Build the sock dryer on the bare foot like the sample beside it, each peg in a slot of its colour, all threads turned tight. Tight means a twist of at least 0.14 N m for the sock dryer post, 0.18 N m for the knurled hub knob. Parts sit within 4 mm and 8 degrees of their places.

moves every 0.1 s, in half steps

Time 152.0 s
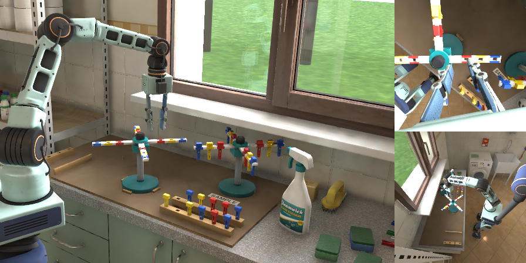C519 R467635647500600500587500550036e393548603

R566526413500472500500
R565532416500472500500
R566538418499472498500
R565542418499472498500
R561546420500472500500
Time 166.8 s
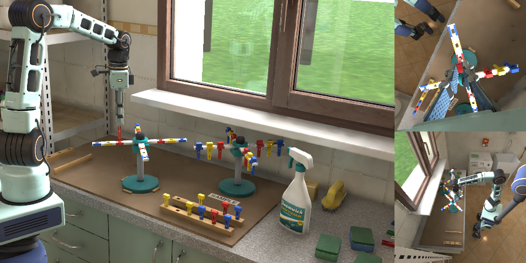C519 R433629643500600500476500597013e386534573

R500508500
hold
hold
R500508500
R500518500
R499526503
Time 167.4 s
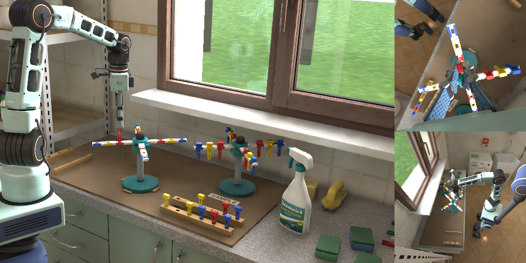C519 R433631643500600500476500597013e386534573

R498530501
R500534500
R500542500
R500548500
R500546500
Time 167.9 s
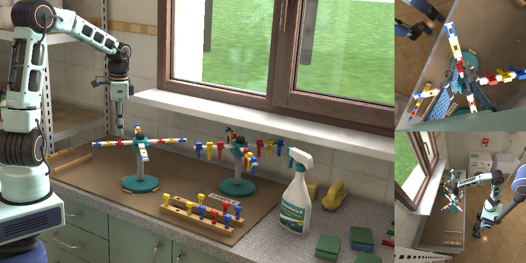C519 R433639643500600501476500597013e387535576

R500544500e497508524
R500540500
R500528500
hold
hold
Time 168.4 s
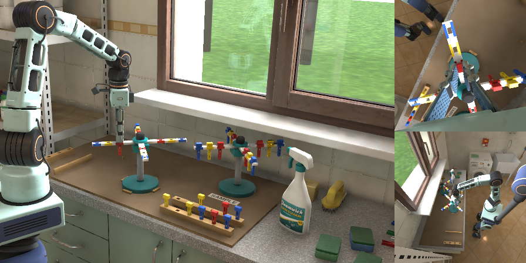C519 R433645643500600500476500597013e387536580

R500508500
R500502500500500500517
hold
hold
hold
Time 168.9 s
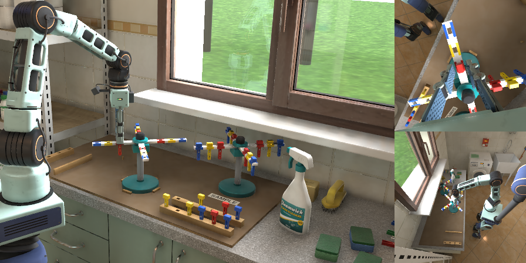C519 R433645643500600500476500597030e387536579

R500494500
R502472499500502500500
R506448494500506500506
R525436475500514500500
R547438453498520501500
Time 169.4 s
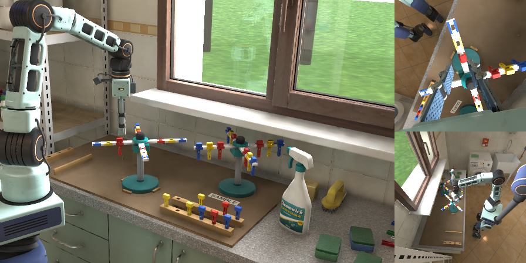C519 R437634640500600501483499599036e386534574

R565460436498524501500
R574482427500528500500
R577504425500530500500
R576518426500532500500
R575530429497532499500
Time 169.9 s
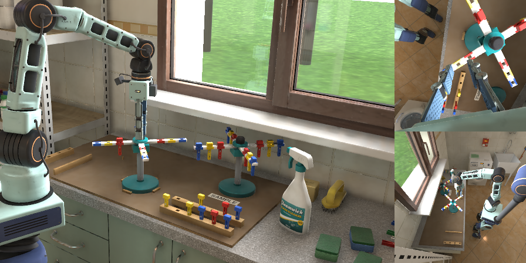C519 R457632620499600501511499599036e390533569

R571538431497532499500
R569548434499532498500
R565560436499532498500
R558572443500530500500e537520546
R551582451500528500500
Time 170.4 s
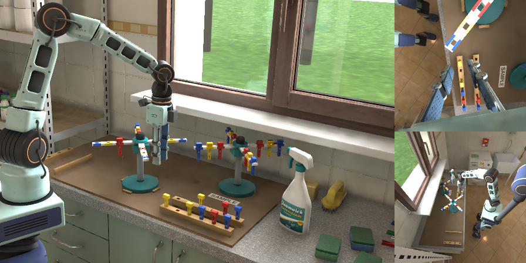C519 R475648602499600500540500592036e399537578

R540588464499526498500
R527594474499522498500
R512576489501514497500
R503554496501508497500
R499528498
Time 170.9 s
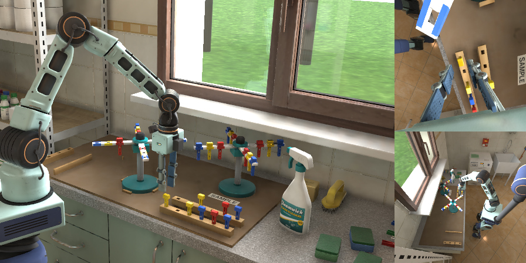C519 R479668598500600500553500585036e410545588

hold
hold
hold
hold
R499518503
